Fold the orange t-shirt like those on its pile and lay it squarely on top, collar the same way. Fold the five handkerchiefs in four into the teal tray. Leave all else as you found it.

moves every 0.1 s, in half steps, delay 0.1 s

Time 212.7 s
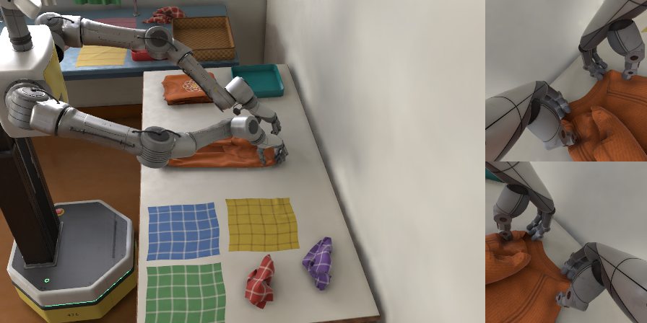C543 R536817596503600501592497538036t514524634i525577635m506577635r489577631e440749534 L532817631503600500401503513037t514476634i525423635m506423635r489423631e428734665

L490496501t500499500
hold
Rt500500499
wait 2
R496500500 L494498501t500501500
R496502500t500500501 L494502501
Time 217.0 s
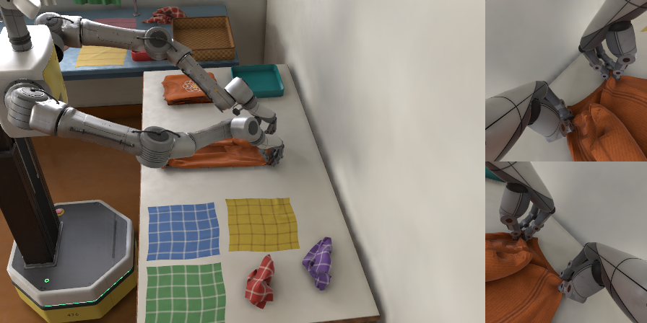C543 R536818596503600501592496538000t517542633i526553635m508554635r489551632e440750534 L532817631503600500401503513000t517461634i526448635m508446636r489449632e428735665

R496508500t506544474 Lt507454474
Rt506544474 Lt507454474
R498506500t506544475 L494504501t507454474
Rt506544475 Lt507454474
Rt506544475 L494506501t507455474
Rt506545474 Lt507455474
Rt506544474 Lt507455474
Rt506544474 Lt507455474
Rt506544474 Lt507455474
Rt506544474 Lt507455474
Rt506544474 Lt507455474
Rt506544474 Lt507455474
Rt506544474 Lt507455474
Rt506544474 Lt507455474
Rt506544474 Lt507455474
Rt506544474 Lt507455474
Rt506544474 Lt507455474
Rt506544474 Lt507455474
Rt506544474 Lt507455474
Rt506544474 Lt507455474
Rt506544474 Lt507455474
Rt506544474 Lt507455474
Rt506544474 Lt507455474
Rt506544474 Lt507455474
Rt506544474 Lt507455474
Rt506544474 Lt507455474
Rt506544474 Lt507455474
Rt506544474 Lt507455474
Rt506544474 Lt507455474
Rt506544474 Lt507455474
Rt506544474 Lt507455474
Rt506544474 Lt507455474
Rt506544474 Lt507455474
Rt506544474 Lt507455474
Rt506544474 Lt507455474
Rt506544474 Lt507455474
Rt506544474 Lt507455474
Rt506544474 Lt507455474
Rt506544474 Lt507455474
Rt506544474 Lt507455474
Rt506544474 Lt507455474
R494502499t506544474 L492502501t507455474
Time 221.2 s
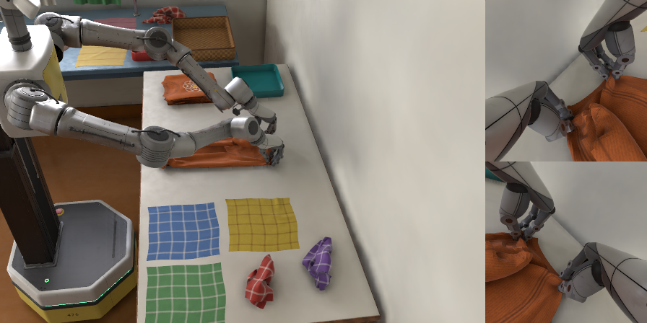C543 R536818596503600501592497539000t517542634i526553635m507554635r489551632e440750535 L532817631503600500401503513000t517460634i526448635m508446636r489449632e428735665

R490490499t506544474 L486488500t507455474
R484472498t506544474 L480472500500500498500t507455474
R476454499t506544474 L474454501t507455474
R468444498502500498500t506544474 L466446500498500498500t507455474
R466444498t506544474 L462446499498500498500t507455474
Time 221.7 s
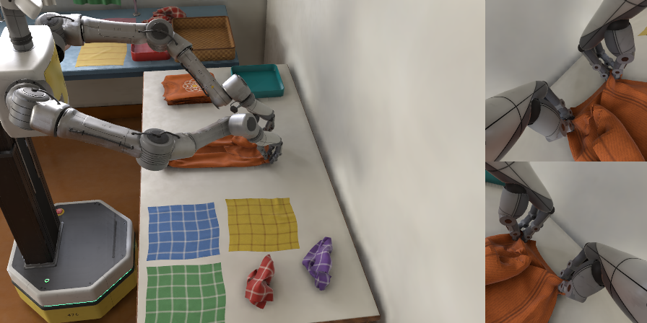C543 R533811596504600501592496538000t517542634i526553635m507554636r489551632e440747526 L529811631504600500401504513000t517460634i526448635m508446636r489449632e428724675

R463450496t506544474 L462450499498502498500t507455474
R462454499500500498500t506544474 L460452499500502498500t506455474e492454533
R459456497502500498500t506544474 L456454499500502498500t506455474
R453454496502500498500t506544474 L452456500t506455474
R449456496t506544474e494480466 L451458498498504498500t506455474
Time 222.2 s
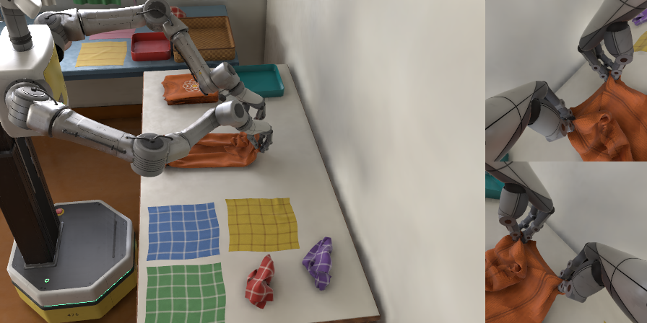C543 R523798595507600503592493538000t517542634i526553635m507554636r489551632e437742514 L518798630507600499401507515000t517460634i526448635m508446636r489449632e425712687

R449460498500500500500t506544474e495482472 L449460498t506455474
R449466498502500500500t506544474e490486469 L447464498500502498500t506455474
R447470496502500498500t506544474 L447468496500502498500t506455474
R445474495t506544474 L447472496498504498500t506455474
R445476497500500498500t506544474 L445476499t506455474
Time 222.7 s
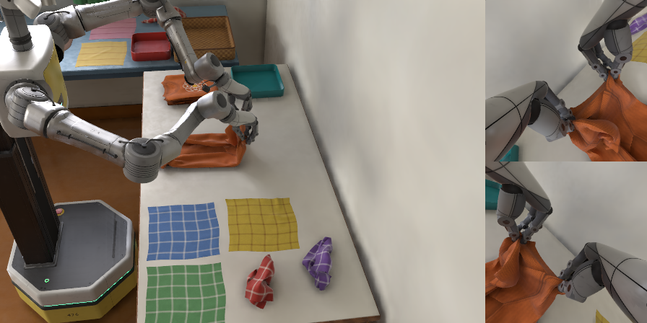C543 R509788594510599504592490538000t517542634i526553635m507554636r489551632e434738504 L505788629511599498402511517000t517460634i526448635m508446636r489449632e420705698

R443478499502500498500t506544474 L443478499500502498500t506455474e483482528
R441480497502500498500t506544474 L439480497500504498500t506455474e485484524
R437482496502500498500t506544474 L439482495500504498500t506455474e485488524
R437486496502500498500t506544474 L439484497500502498500t506455474e485494526
R439490495500500498500t506544474 L439488497500502498500t506455474e487498524
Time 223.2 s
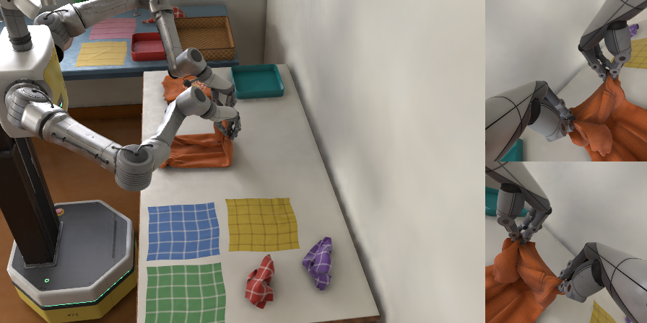C543 R495783593513599505592486537000t517542634i526553635m507554636r489551632e431738498 L491783628513599497403514519000t517460634i526448635m508446636r489449632e416702705

R439496497500500498500t506544474 L439496497500504496500t506455474e487502524
R439502497502500498500t506544474 L441502497498504496500t506455474
R439506497502498498500t506544474 L441508497498504498500t506455474
R439512495500500498500t506544474 L439512497500502498500t506455474
R439516495500500498500t506544474e488514487 L439516495500502498500t506455474
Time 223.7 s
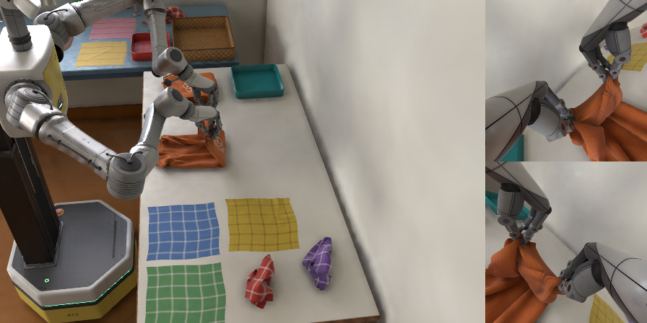C543 R479782592516598507591483538000t517542634i526553635m507554636r489551632e427741492 L476782627517598496404518522000t517460634i526448635m508446636r489449632e412703712

R441518497502500498500t506544474 L441520497500504498500t506455474e496522513
R441520497501500496500t506544474 L441522497500504496500t506455474e496524515
R441524497t506544474 L441524497t506455474e497528512
R443526497500500498500t506544474 L445524497500502498500t506455474e499530508
R447526496502500498500t506544474 L447526496500504496500t506455474e499534508
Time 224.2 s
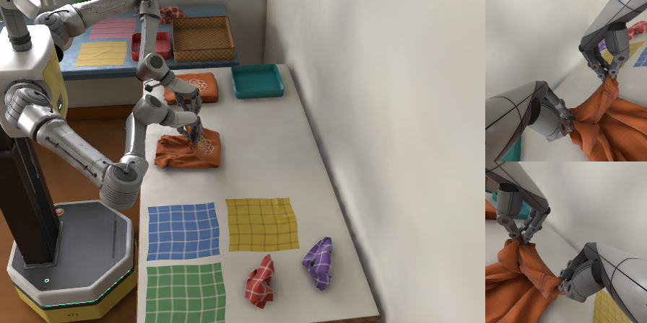C543 R463788591519598508591479537000t517542634i526553635m507554636r489551632e423747488 L460788626520598495405521524000t517459634i526448635m508446636r489449632e410710716

R447528496502500498500t506544474 L449528496t506455474e499540508
R449532496500500498500t506544474 L449530496498502498500t506456474e499542506
R451536498500500498500t506544474e492518501 L451536498498502498500t506456474e500542502
R451538498501500496500t506544474e478544499 L453540498500504496500t506456474
R453542498t506544474 L455542497t506456474
